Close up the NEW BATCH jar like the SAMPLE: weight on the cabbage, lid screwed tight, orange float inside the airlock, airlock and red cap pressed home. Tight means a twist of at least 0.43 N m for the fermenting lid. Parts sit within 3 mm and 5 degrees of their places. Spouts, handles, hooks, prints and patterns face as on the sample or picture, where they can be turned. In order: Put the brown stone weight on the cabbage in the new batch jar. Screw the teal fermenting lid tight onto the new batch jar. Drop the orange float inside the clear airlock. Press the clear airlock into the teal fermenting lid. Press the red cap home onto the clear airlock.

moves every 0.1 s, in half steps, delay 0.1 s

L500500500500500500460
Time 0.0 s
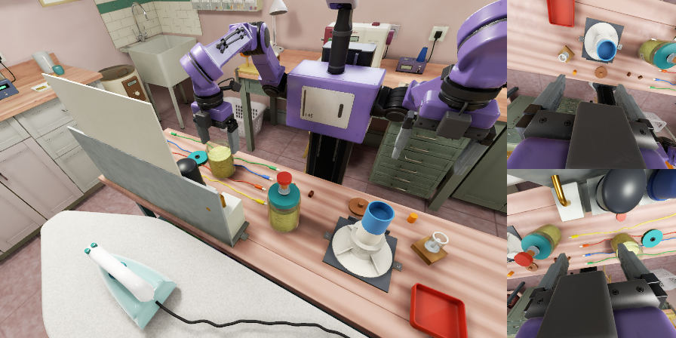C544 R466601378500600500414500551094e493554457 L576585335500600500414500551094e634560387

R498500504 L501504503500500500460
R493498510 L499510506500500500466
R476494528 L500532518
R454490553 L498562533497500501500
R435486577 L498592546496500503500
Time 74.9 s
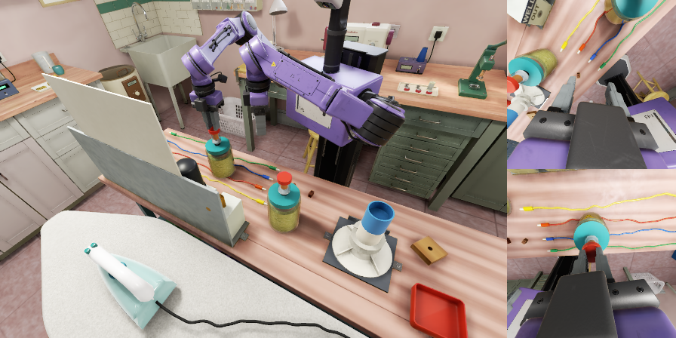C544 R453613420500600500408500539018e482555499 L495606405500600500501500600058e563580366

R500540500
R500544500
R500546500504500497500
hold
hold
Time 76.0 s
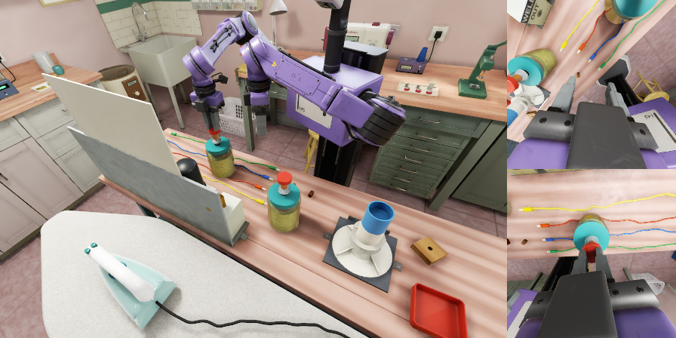C544 R453613420500600500408500540018e482555499 L495606405500600500501500600058e563580366

R454436562500500500540e488492544
R441440578500500500529
R434448583
R436456579
R453466559
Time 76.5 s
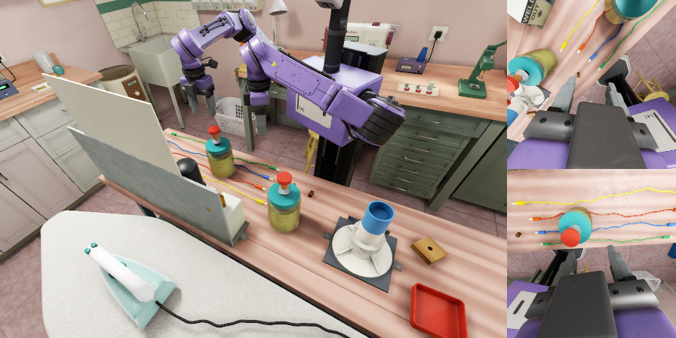C544 R444603432500600500408500540059e480554507 L495606406500600500501500600058e563580366

R471478539
R485488519
hold
hold
hold
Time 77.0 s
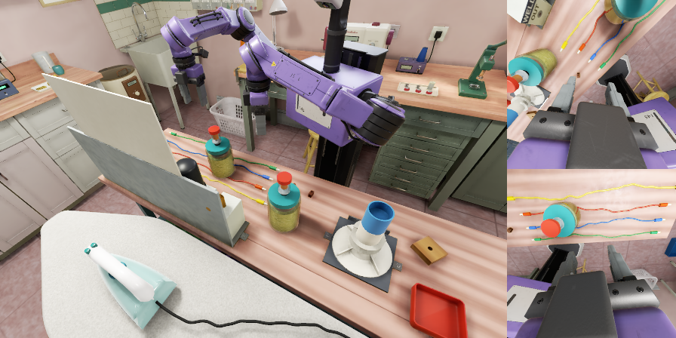C544 R437598440500600500408500540059e479554512 L495606405500600500501500600058e563580366

hold
hold
hold
hold
hold
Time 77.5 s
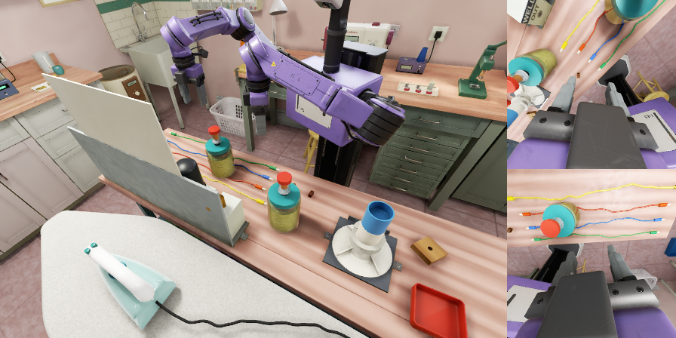C544 R437598440500600500408500540059e479554512 L495606405500600500501500600058e563580366

hold
hold
hold
hold
hold
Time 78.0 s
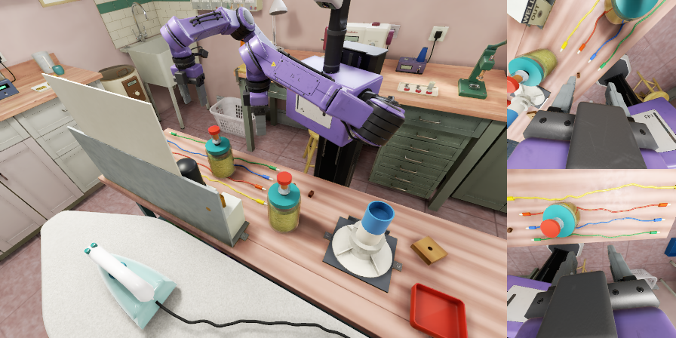C544 R437598440500600500408500540059e479554512 L495606405500600500501500600058e563580366

done
